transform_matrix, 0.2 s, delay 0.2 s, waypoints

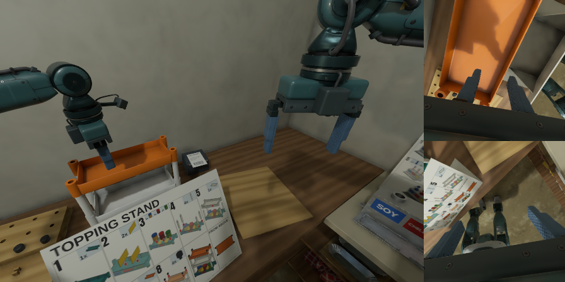R 383 -163 1264, 0 0 -100, 0 -100 0, 110. L 478 286 1157, 5 -1 -100, -74 -67 -3, 46. Base. Camera 119 0 1431, 86 1 -51, 1 -100 0
right matrix: 1.000 0.000 -0.001 0.383 0.000 -1.000 0.001 -0.163 -0.001 -0.001 -1.000 1.264; gripper: 0.110
left matrix: 0.674 -0.737 0.047 0.478 -0.738 -0.675 -0.010 0.286 0.039 -0.027 -0.999 1.157; gripper: 0.046
base: 0.000 0.000 0.000

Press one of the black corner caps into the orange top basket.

right matrix: 1.000 0.000 -0.001 0.383 0.000 -1.000 0.000 -0.162 -0.001 0.000 -1.000 1.263
left matrix: 0.851 -0.507 0.137 0.461 -0.508 -0.861 -0.026 0.385 0.131 -0.047 -0.990 1.160
